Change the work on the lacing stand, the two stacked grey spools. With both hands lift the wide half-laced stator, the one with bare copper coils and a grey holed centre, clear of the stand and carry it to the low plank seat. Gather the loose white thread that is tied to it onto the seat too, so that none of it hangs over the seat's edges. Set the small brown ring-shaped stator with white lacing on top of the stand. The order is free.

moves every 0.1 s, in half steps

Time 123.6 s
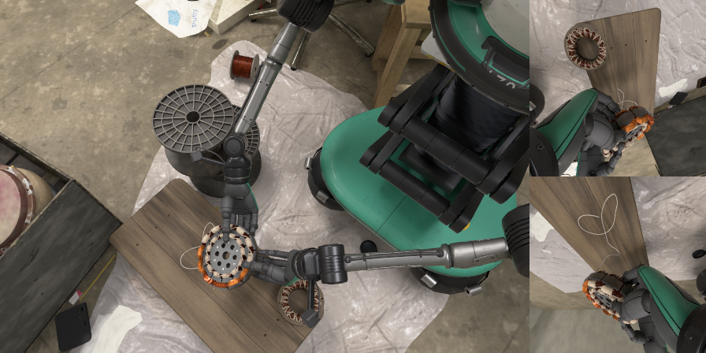C563 R471719316485507401524597503012t516540621i520569624m504565624r488563622l473569609e514634413 L484718301407527524473404505019t514475624i520434625m504447624r486438620l473444609e598642293

R535576508507494478500e506528449 L543574499506490482500e485496498
R540572510507494478500e504524450 L546570503506490482500e482494488
R546568517507496480500e508522452 L552566509506490484500e489496488
R550564526504496484500e514520459 L556562519505492486500e495500495
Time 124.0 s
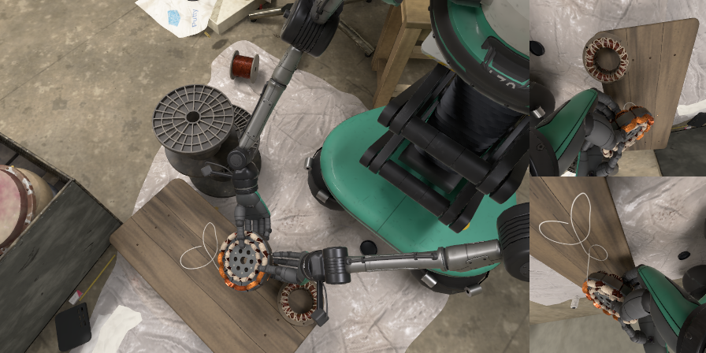C563 R480736318490514402536593510012t516540621i520569624m504565624r488563622l473569609e516640402 L494734303410539521460408498020t514475624i520434625m504447624r486438620l473444609e594641292

R549554537501498489500e520516474 L556552525e503504503
R546542542e523512486 L553544530e511508512
R542534543e523510494 L549536531e515510519
R537528540e519508495 L542532528e514510521
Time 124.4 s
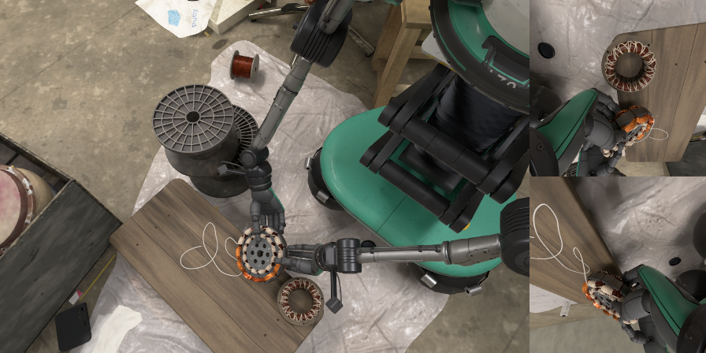C563 R490745325492515401539592511012t516540621i520569624m504565624r488563622l473569609e520642397 L503743311411541520458409498020t514475624i520434625m504447624r486438620l473444609e595641294

R529524534e515508492 L534528520e507508521
R524522529e509508485 L529526515e501506520
R516518521500502498500e504506483 L521520509e494502518
R508514516e499506482 L516516504e489500515
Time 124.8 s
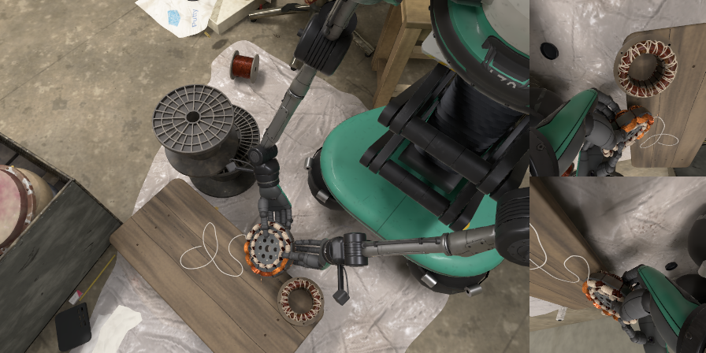C563 R494751329492515402539592511012t516540621i520569624m504565624r488563622l473569609e522643393 L507748315411541521458409498020t514475624i520433625m504447624r486438620l473444609e595642298

R505506511e498504490 L510510499e492502508
Re498502500 L507504496e499504504
Le502504501
Re501502504 Le502504501
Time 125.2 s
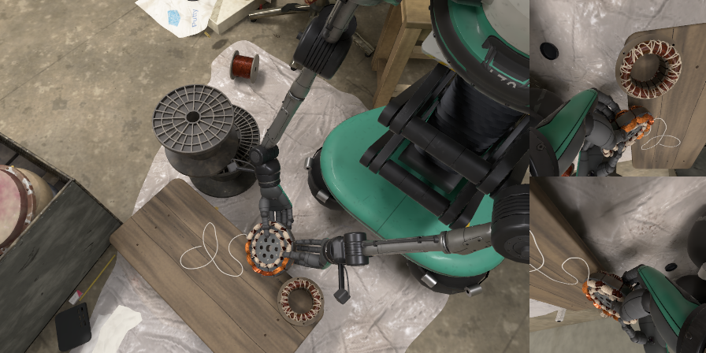C563 R495752329492515402539591511012t516540621i520569624m504565624r488563622l473569609e522644391 L508749315411541521458409498020t514475624i520433625m504447624r486438620l473444609e593641299

Le502504500
Re500502506 Le504504499
Le504504499
Re500502506 Le504506501
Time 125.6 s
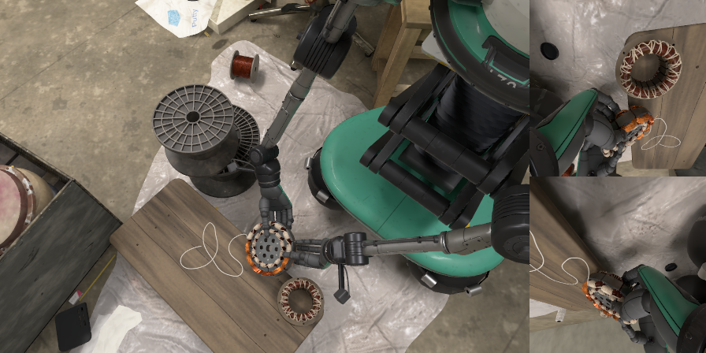C563 R495752329492516402539591511012t516540621i520569624m504565624r488563622l473569609e522644391 L508749315411541521458409498020t514475624i520433625m504447624r486438620l473444609e593641299

hold
hold
hold
hold
Re506504500
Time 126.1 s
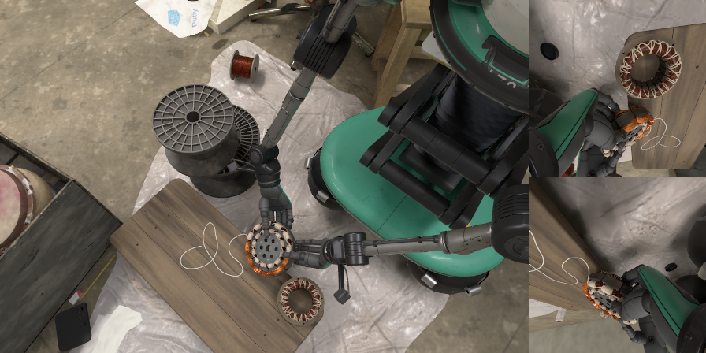C563 R494752329492515402539591511012t516540621i520569624m504565624r488563622l473569609e522644391 L508749315411541521458409498020t514475624i520433625m504447624r486438620l473444609e593641299

Lt502466486i501521493m500500502r501502499
R500498506e507504496 L504506493t501483495i501510497m500500501r501501500e500502502
R500500508e502504491 L504508493t500501500i499500500m500501500r499500500e495502503
R500500506e498502492 Li499499500m500499500r499499500l500499500e497502503
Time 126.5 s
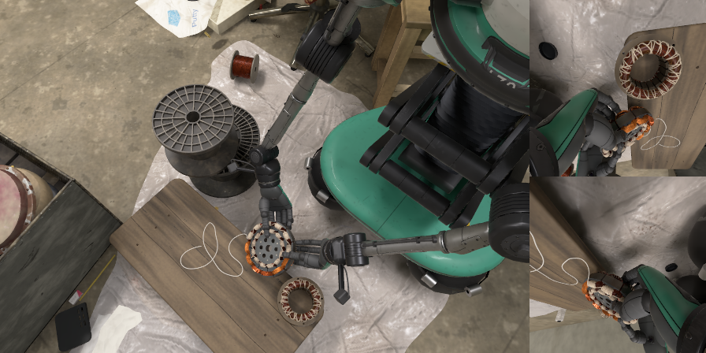C563 R495752329492515402539592511012t515540621i520569624m504565624r488563622l473569609e523644389 L508749315411540520458409497022t513477624i519433625m504447624r486438621l473444609e592641300

R500498506e497500497 L505504495498498500500t501501500i500498500m500498501r499498500l500498500
Re498500500 Lt501500500i500498500m500497501r500497500l500497500e504502499
Lt502501500i500497500m500496501r500496500l500496500e507504496
L505502497t503505500i501490500m500483501r501491501l500491500
